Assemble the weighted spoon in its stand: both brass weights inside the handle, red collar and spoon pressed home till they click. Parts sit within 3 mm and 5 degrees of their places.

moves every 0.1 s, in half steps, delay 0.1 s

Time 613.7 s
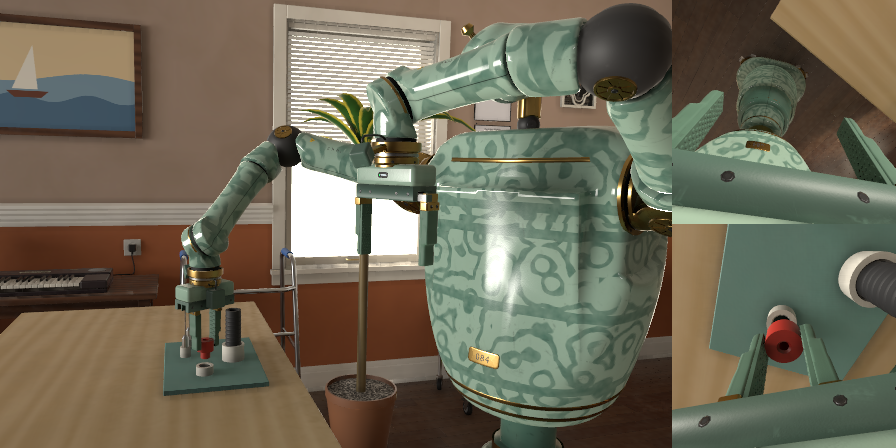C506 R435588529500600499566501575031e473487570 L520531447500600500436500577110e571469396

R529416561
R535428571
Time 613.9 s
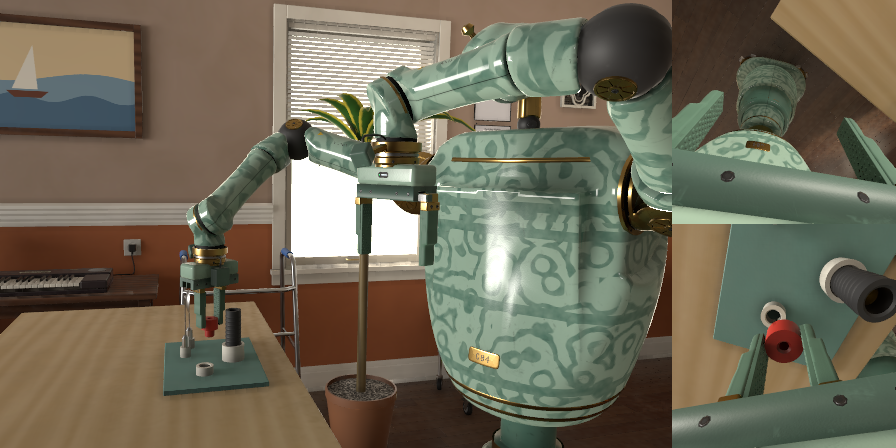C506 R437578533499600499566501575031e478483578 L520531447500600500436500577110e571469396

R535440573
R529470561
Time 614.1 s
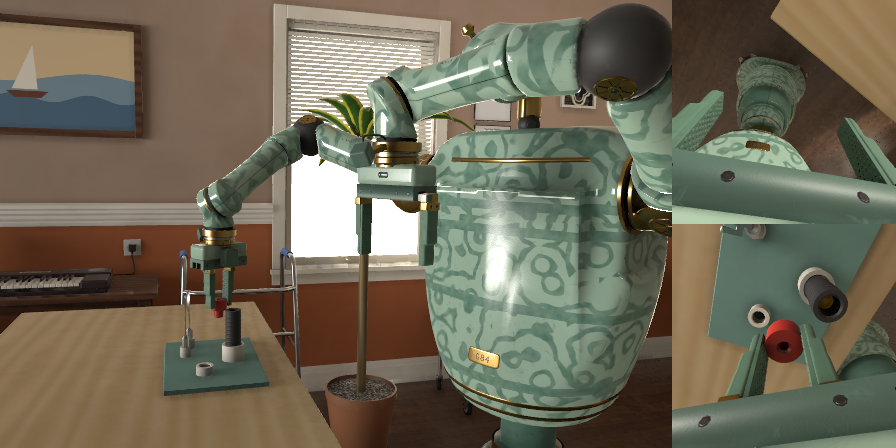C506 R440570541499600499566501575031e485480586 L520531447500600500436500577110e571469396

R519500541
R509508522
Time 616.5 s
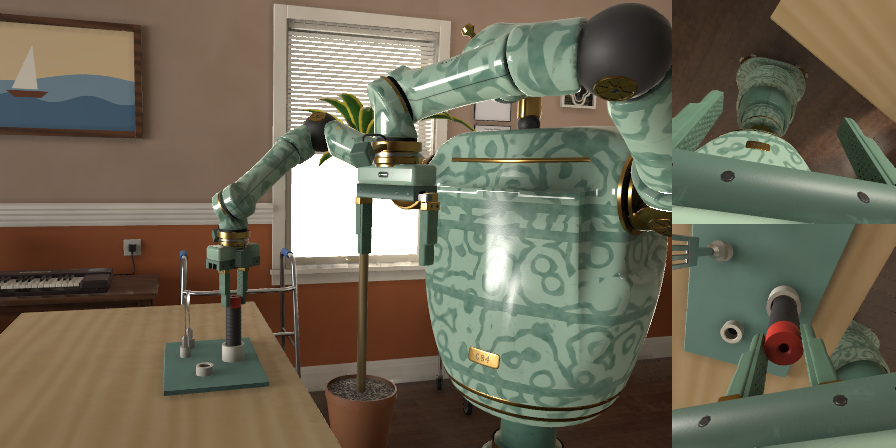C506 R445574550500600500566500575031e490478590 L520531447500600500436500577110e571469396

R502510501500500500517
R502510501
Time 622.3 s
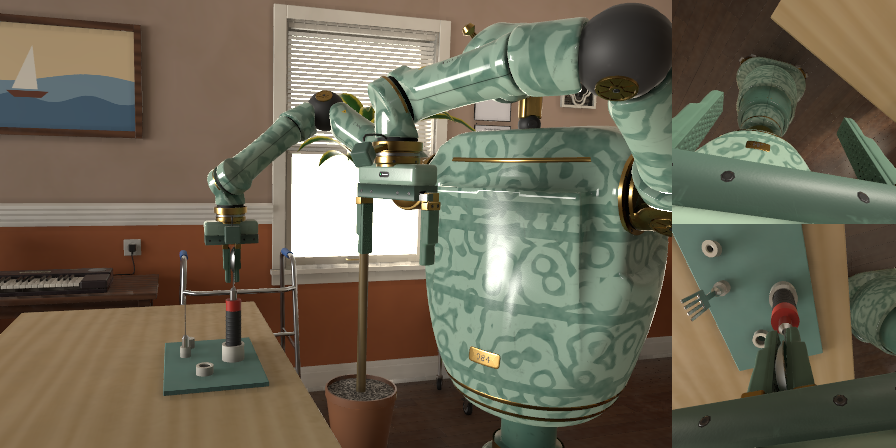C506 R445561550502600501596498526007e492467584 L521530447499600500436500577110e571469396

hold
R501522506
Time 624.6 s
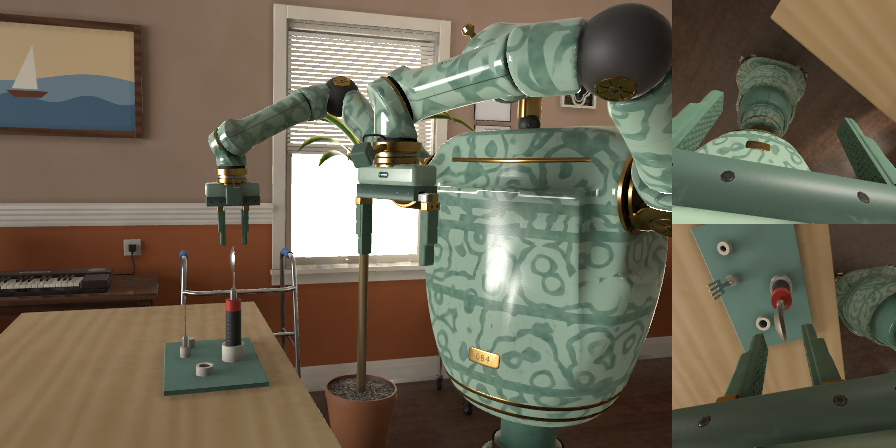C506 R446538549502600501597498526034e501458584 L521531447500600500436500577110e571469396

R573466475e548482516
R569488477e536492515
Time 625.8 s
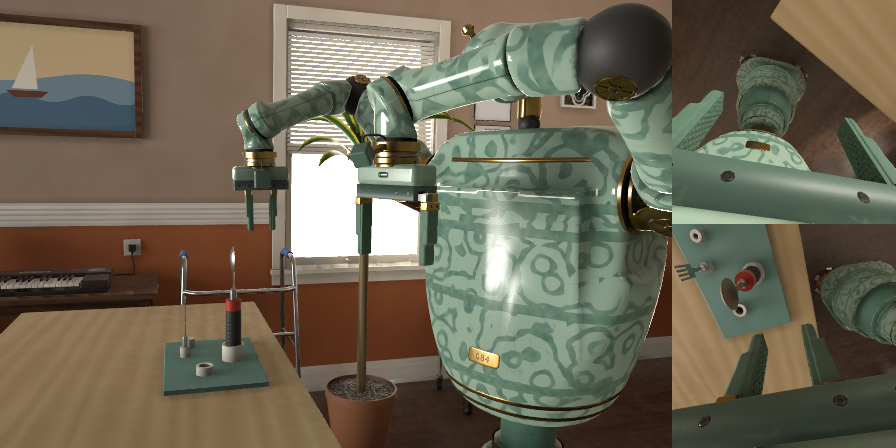C506 R461532544503600501597497526034e511456590 L520531447500600500436500577110e571469396

hold
hold
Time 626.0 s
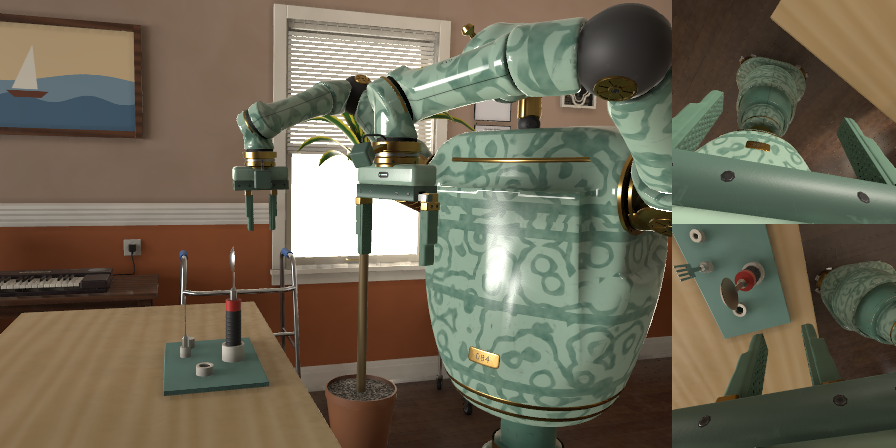C506 R461532544503600501597497526034e511456590 L520531447500600500436500577110e571469396

hold
hold
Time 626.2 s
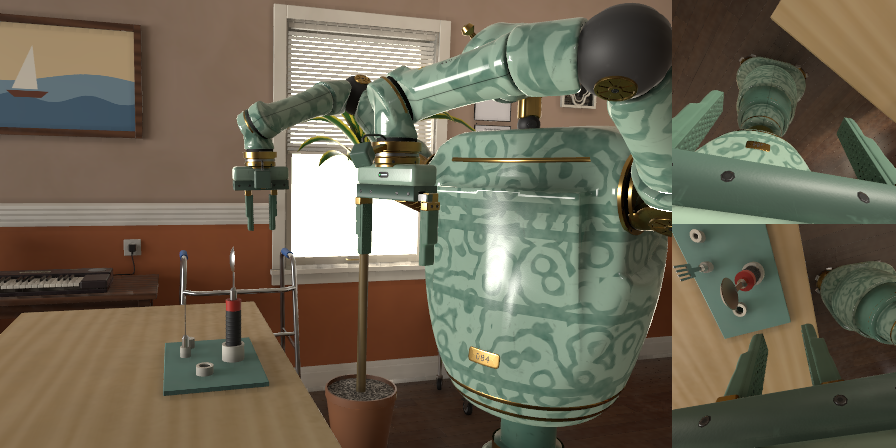C506 R461532544503600501597497526034e511456590 L520531447500600500436500577110e571469396

done
